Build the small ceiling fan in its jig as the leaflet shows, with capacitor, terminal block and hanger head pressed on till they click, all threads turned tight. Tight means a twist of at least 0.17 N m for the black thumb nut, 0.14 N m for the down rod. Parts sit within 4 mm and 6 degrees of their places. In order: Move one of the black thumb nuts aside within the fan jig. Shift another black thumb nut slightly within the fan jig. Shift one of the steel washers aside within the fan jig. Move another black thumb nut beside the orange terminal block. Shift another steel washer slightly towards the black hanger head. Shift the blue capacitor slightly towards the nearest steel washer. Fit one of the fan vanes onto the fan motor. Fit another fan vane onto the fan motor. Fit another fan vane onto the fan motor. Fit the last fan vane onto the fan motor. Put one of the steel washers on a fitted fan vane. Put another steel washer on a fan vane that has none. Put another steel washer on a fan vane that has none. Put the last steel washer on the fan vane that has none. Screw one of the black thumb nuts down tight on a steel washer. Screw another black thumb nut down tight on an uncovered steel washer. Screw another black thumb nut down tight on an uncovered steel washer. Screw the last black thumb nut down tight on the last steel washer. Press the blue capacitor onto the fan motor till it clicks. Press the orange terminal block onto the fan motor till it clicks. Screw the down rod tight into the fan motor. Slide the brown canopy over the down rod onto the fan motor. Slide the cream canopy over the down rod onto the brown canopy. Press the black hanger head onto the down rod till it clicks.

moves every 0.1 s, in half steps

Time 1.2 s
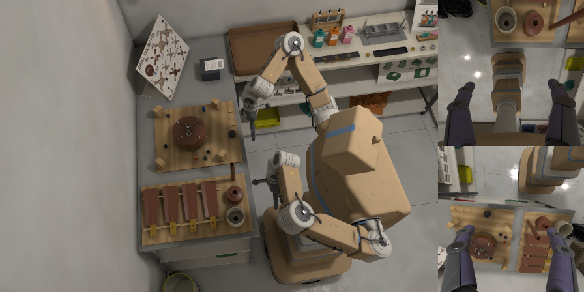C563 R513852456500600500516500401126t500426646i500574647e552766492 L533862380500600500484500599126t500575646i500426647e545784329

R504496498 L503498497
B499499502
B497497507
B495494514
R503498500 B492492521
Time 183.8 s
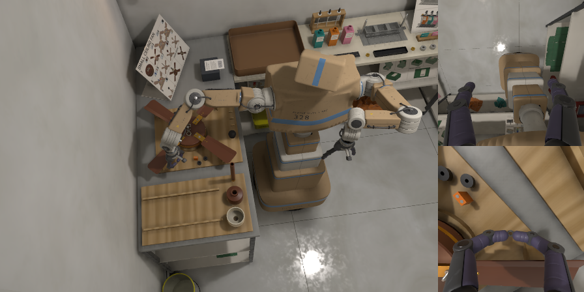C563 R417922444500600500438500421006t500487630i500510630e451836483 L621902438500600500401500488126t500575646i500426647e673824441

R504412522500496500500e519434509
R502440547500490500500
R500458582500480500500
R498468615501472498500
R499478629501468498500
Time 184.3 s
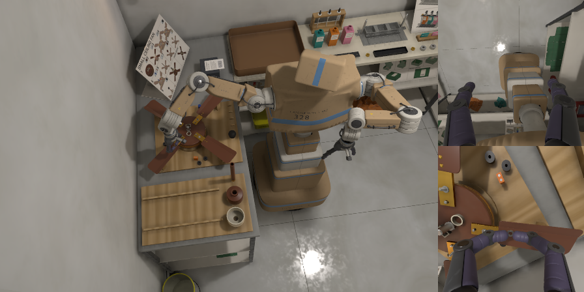C563 R417909463500600500452500412006t500487630i500510630e456821496 L621902438500600500401500488126t500575646i500426647e673824441

R500486633501466498500
R502494635501466498500
R499502632500468500500
R497510622502470501500
R499518608503472500500
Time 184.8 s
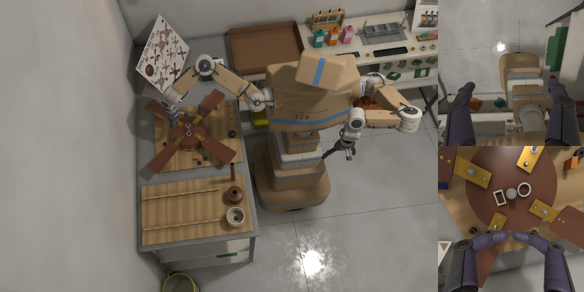C563 R416910497500600500480500402006t500487630i500510630e464816516 L621902438500600500401500488126t500575646i500426647e673824441

R500516569501482498500
R502512528
R502514507502500501500
R502516501
R502510501
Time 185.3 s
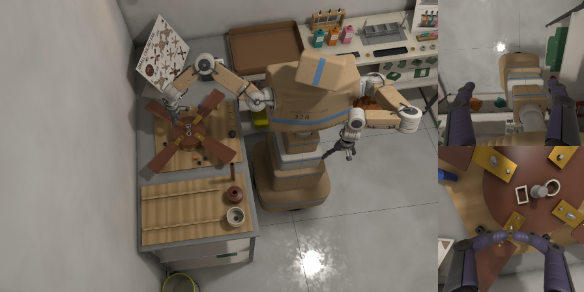C563 R416915503500600500485500401006t500487630i500510630e464818520 L621902438500600500401500488126t500575646i500426647e673824441

hold
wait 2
R502498501
R502502501
R502506501
R502508501
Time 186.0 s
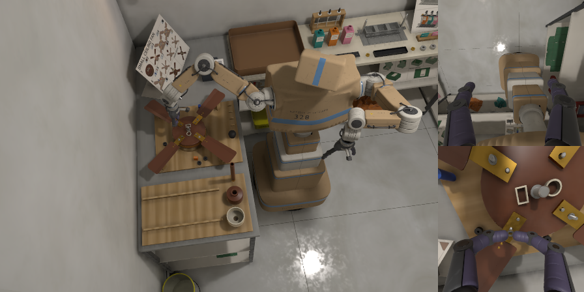C563 R416916503500600500485500401006t500487630i500510630e464819520 L621902438500600500401500488126t500575646i500426647e673824441

R502510501
R500510503
R502508504
R503506503
hold
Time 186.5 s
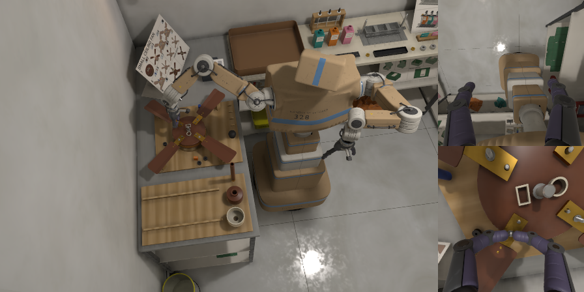C563 R416919503500600500485500401006t500488629i500510630e463821520 L621902438500600500401500488126t500575646i500426647e673824441

R502500501
hold
hold
hold
Rt500503499
Rt500501500i500498499
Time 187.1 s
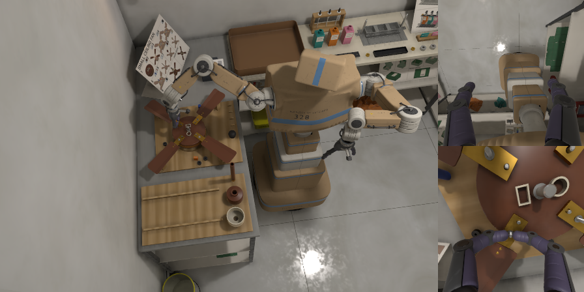C563 R416920503500600500485500401006t500487630i500510630e463821520 L621902438500600500401500488126t500575646i500426647e673824441

R503498503t500499500i500501500
Rt500497500i500503500
R502494501t500495500i500505500
R502476501t500489501i500512500
R502458504500498500500t500490500i500512500
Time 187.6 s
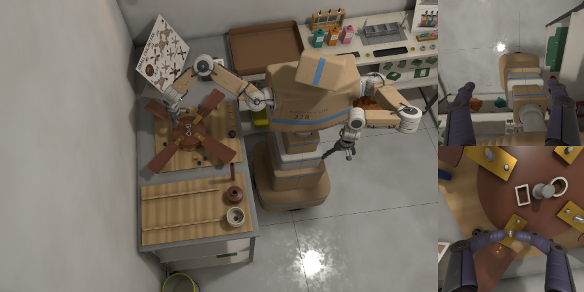C563 R416918503500600500485500401018t500481630i500516630e463820520 L621902438500600500401500488126t500575646i500426647e673824441

R501458511500488500500
R495468524500472500500
R486478552498440499500
R480486578498410499500
R478500589499394502500
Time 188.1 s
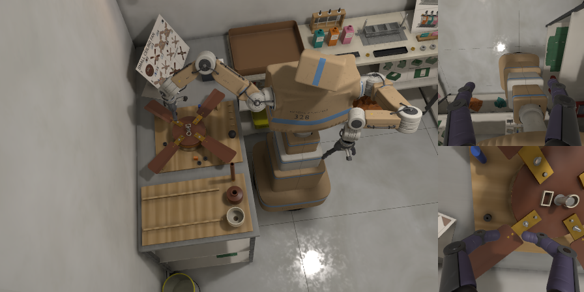C563 R413911513501600500527500404034t500474630i500525630e466815519 L621902438500600500401500488126t500575646i500426647e673824441

R477516587500396503500
R483528565502422501500
R490540542502448501500
R497544519502476501500
R502542507
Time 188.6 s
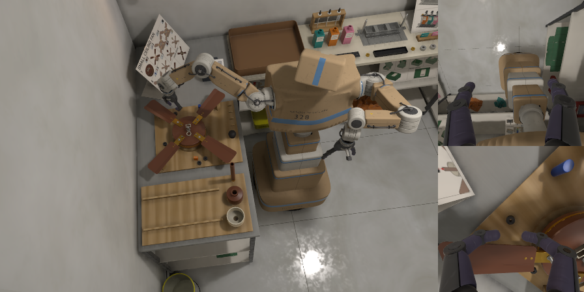C563 R409920528500600500578500438034t500474630i500525630e462821519 L621902438500600500401500488126t500575646i500426647e673824441

R502526501
hold
hold
hold
R502506501
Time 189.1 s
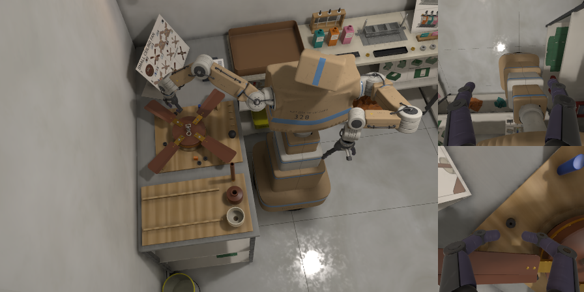C563 R409923528500600501578500438034t500474630i500525630e461823519 L621902438500600500401500488126t500575646i500426647e673824441

R502516501
R500522500
R500528500
R502538501
R503542503499500502500
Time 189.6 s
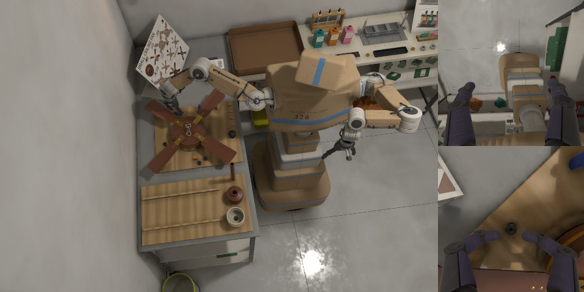C563 R409932528500600500578500438034t500474630i500525630e459829520 L621902438500600500401500488126t500575646i500426647e673824441

R502536501
R502522501
R502508501
hold
hold
Rt500507500i500495500
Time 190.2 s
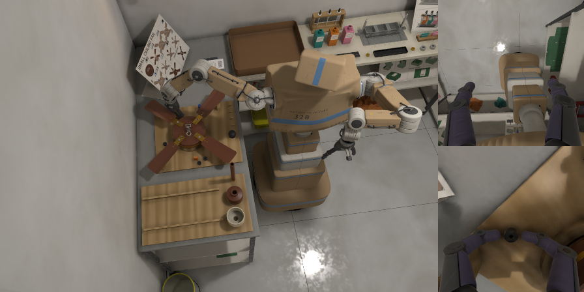C563 R409937528500600500578500438033t500475630i500525630e458833521 L621902438500600500401500488126t500575646i500426647e673824441

R503498503
Ri500495500
Ri500495500
Rt500501500i500495500
Rt500502500i500498500
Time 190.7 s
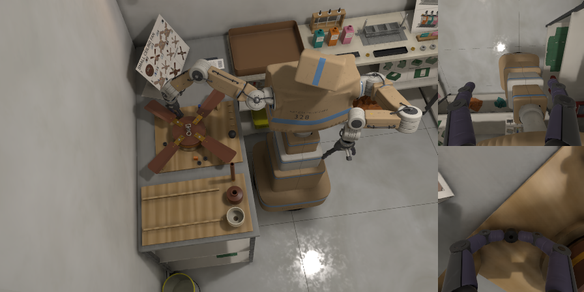C563 R409937528500600500578500438020t500481630i500518631e458833521 L621902438500600500401500488126t500575646i500426647e673824441

Rt500499499i500499499
Rt500501498i500496497
Rt500503497i500492496
Ri500493497
Rt500505499i500493498
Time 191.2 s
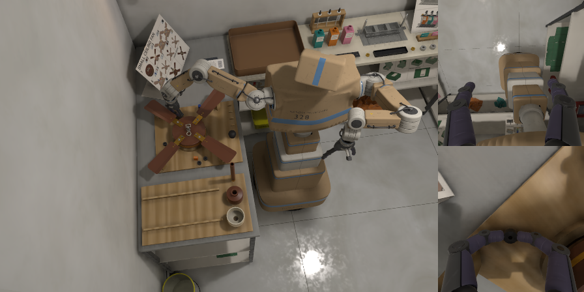C563 R409937528500600500578500438018t500481629i500516629e458833521 L621902438500600500401500489126t500575646i500426647e673824441

hold
hold
Rt500505498i500492497
Rt500503499i500495498
Rt500502499i500497499
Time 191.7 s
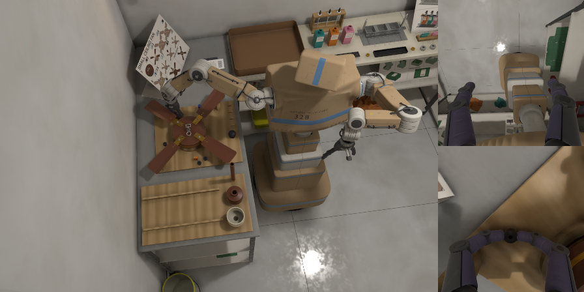C563 R409937528500600500578500438018t500482630i500516630e458833521 L621902438500600500401500488126t500575646i500426647e673824441

hold
hold
R502472501
R502442501
R503408503
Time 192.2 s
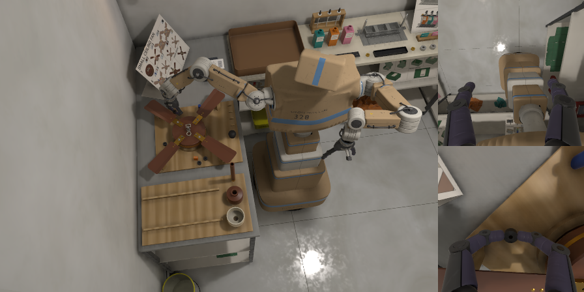C563 R409929528499600500578501438018t500482630i500517630e459829520 L621902438500600500401500488126t500575646i500426647e673824441

R504388501498494499500i500495498
R505406494498462499500t500503499i500494498
R507440482498424499500t500504498i500494497
R507466477500400500500i500493497
R508478475500390500500t500505498
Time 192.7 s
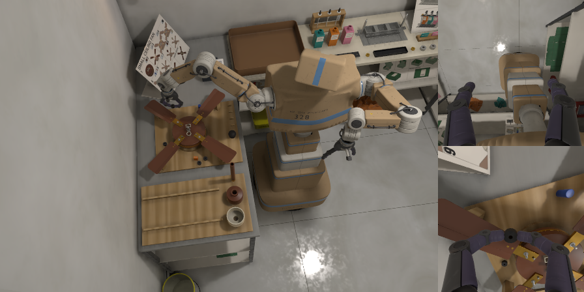C563 R410911523499600500600501492017t500482630i500516630e465814514 L621902438500600500401500488126t500575646i500426647e673824441

R511484475498386499500i500492496
R512488474498386499500t500505498
R511490475500386500500
R510492474500386500500
R511496475498388499500
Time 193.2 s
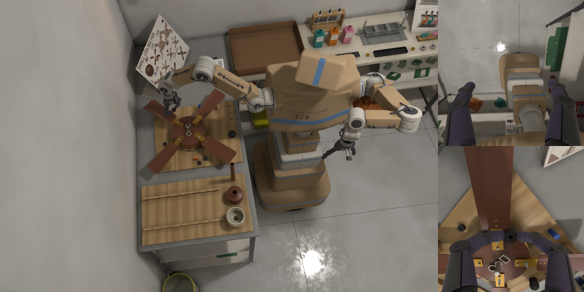C563 R413909516500600501555499583017t500482630i500516630e465809504 L621902438500600500401500488126t500575646i500426647e673824441

R511496475497386500500
R510496474497384500500
R511498472498384499500
R511502475500386500500
R510504474499384502500
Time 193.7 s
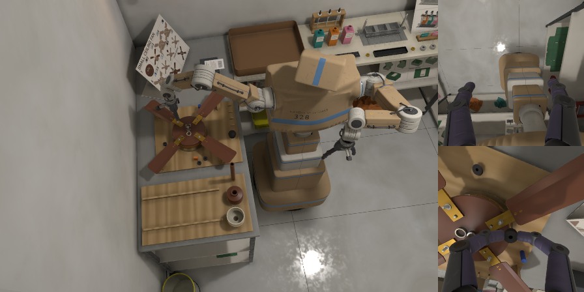C563 R415910508500600501452499588017t500482630i500516630e464808492 L621902438500600500401500488126t500575646i500426647e673824441

R510506474498392499500
R510510477498398499500
R508512485498426499500
R505512494498462499500
R503510500499486502500
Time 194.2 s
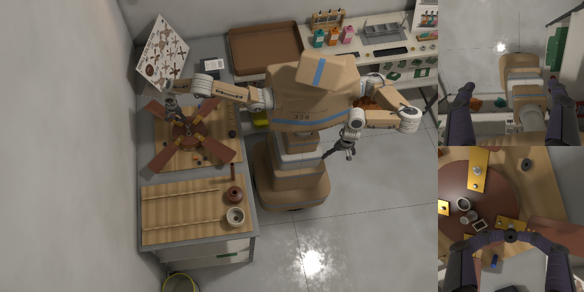C563 R416913503500600500408500540017t500482630i500516630e462811484 L621902438500600500401500488126t500575646i500426647e673824441

R502506501499496502500t500503499i500494498
R503502503t500502500i500496499
Rt500502499
R502498501
hold
